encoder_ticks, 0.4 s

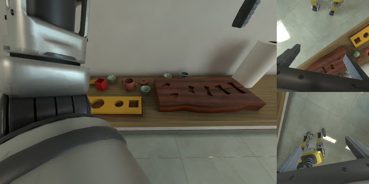R joints -12 139 47 97 143 -104 41, 328 -236 378, 0 0 -100, 0 -100 0, 110. L joints 153 19 -100 91 -31 101 -107, 277 37 394, 0 0 -100, 0 100 0, 110. Torso joints 481. Base. Head 50 41. Camera 94 65 402, 48 58 -66, 77 -64 0
1917,3631,2584,3153,3676,867,2510,110,3788,2263,911,3080,1701,3200,826,110,481,0,0,2048,2620,2518

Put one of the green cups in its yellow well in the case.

1916,3631,2584,3152,3676,867,2510,110,3788,2303,884,3128,1688,3179,877,84,481,0,0,2048,2621,2516
